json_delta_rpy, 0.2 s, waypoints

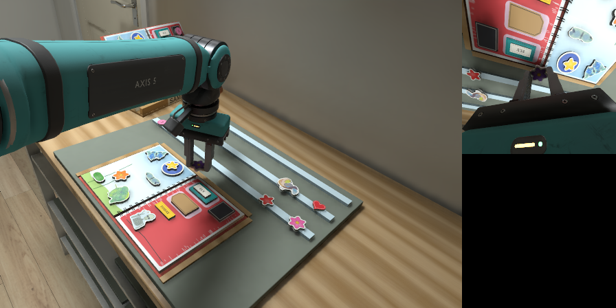R 726 187 71, 0 0 -100, -43 90 0, 31. Camera 345 -199 492, 64 50 -59, 66 -74 9

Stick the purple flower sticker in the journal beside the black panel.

{"arm": {"position": {"x": -44.6, "y": -50.1, "z": -0.2}, "rotation": {"roll": -0.2, "pitch": 0.2, "yaw": 0.0}, "grip": 0.19}}
